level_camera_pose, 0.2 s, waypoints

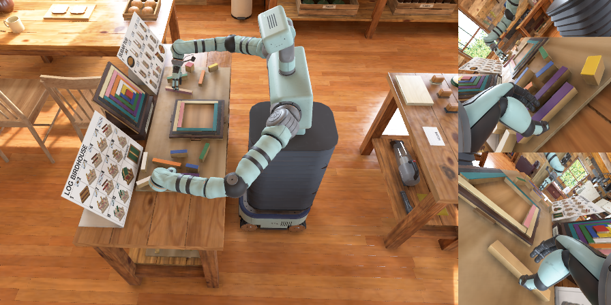R -289 1191 1353, -1 100 -2, -27 -2 -96, 37, tips 13 15 105, 18 65 106, 3 64 105. L -250 1192 729, 0 100 0, -2 0 -100, 30, tips 12 -18 105, 17 -60 105, 3 -61 106. Base. Camera 2048, -1 80 60, 100 1 0
R428798588499600498473498404037t500500500i500500500m500500500 L437798432500600500498500400030t500500500i500500500m500500500 B500500500

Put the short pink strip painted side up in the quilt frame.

R427796587499600499474499403037 L437798432500600500498500400031
